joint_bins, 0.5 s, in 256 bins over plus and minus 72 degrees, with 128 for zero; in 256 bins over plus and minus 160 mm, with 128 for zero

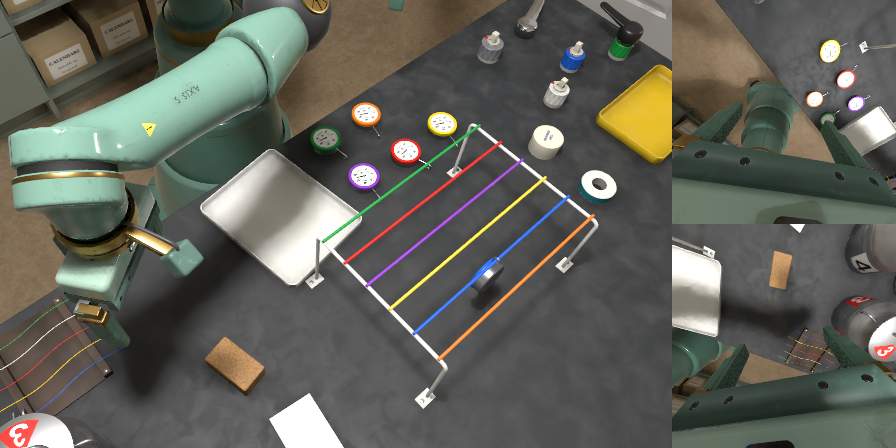R joints 47 8 100 109 88 128 18, 136 -579 992, 0 0 -100, 0 -100 0, 105. L joints 72 8 -97 96 101 -101 122, 348 -27 1018, -1 1 -100, 1 -100 -1, 110. Torso joints 499. Camera 368 -803 1569, -6 51 -86, 98 18 4

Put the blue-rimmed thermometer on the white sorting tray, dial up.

133 108 116 133 137 122 167 174 128 128 128 128 128 128 128 255 128
